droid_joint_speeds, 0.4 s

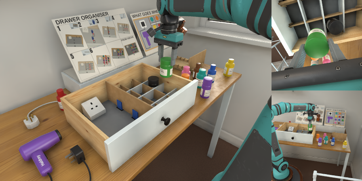R joints 5 -13 110 0 83 58, 521 -38 201, 0 0 -100, 89 46 0, 53. Base. Camera -120 281 500, 82 -22 -53, -29 -96 -4

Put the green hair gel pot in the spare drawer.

[0.00, 0.01, 0.09, 0.00, -0.09, 0.00, 0.60, 0.000, 0.000, 0.000]
